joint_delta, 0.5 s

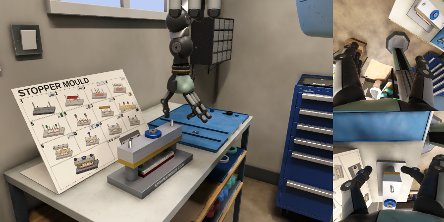R joints 90 39 -119 112 -62 -11 0, 437 -192 129, 0 0 -100, -95 32 0, 66, tips 0 -49 145, 23 99 133, 0 35 137, -23 100 132. L joints 151 50 -126 136 -74 35 -100, 372 241 446, 0 0 -100, 0 -100 0, 126, tips 0 76 145, 23 -74 147, 0 -74 147, -23 -74 147. Torso joints 933. Base. Camera 355 640 418, 15 -94 -31, -99 -15 1

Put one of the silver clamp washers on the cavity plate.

R462664451513566448281475t500518484i500504496m500493494r500503497 L503499501498498505498500 T497 B500500500
